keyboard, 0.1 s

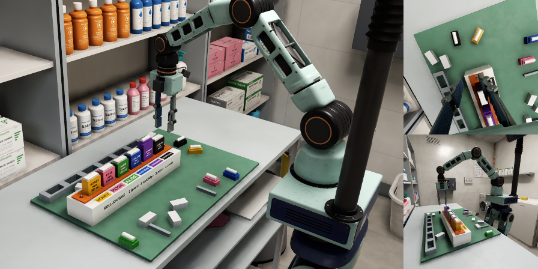R -84 695 1491, -1 100 -1, 82 0 -57, 41. Base. Camera 847, 3 44 90, 100 -6 0

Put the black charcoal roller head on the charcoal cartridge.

> d8 f8 w18 e1
